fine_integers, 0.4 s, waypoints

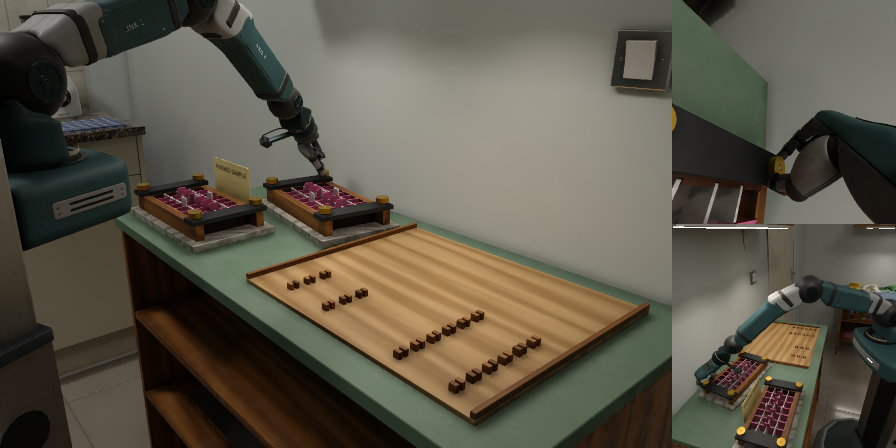R 818 -11 898, 25 -36 -90, 88 47 6, 11, tips 13 29 124, 16 63 125, 7 45 63. Base. Camera -422 -719 1254, 83 45 -33, 47 -88 -1
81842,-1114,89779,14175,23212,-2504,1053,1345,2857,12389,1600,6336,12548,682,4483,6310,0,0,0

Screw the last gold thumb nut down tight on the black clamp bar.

82031,-1467,89979,18239,23005,-1355,0,2013,5588,11380,2025,3508,11340,680,4483,6303,-13,0,0
